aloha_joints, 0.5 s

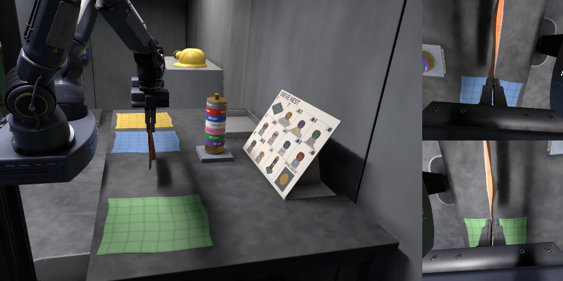R joints -12 27 13 120 -34 48 -40, 357 -98 203, 0 0 -100, 100 1 0, 2. L joints -19 28 7 120 -30 46 -40, 358 87 203, 0 0 -100, -100 -1 0, 2. Torso joints 573. Base. Camera 316 -1072 552, 22 90 -37, 97 -22 5
[-0.333, 0.482, 0.120, 2.088, -0.532, 0.805, -0.703, 0.02, -0.207, 0.470, 0.235, 2.100, -0.594, 0.832, -0.693, 0.02, 0.573, 0.000, 0.000, 0.000]

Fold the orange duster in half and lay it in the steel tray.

[-0.329, 0.482, 0.119, 2.087, -0.531, 0.804, -0.707, 0.00, -0.210, 0.474, 0.235, 2.097, -0.595, 0.834, -0.691, 0.00, 0.573, 0.020, 0.045, 0.002]
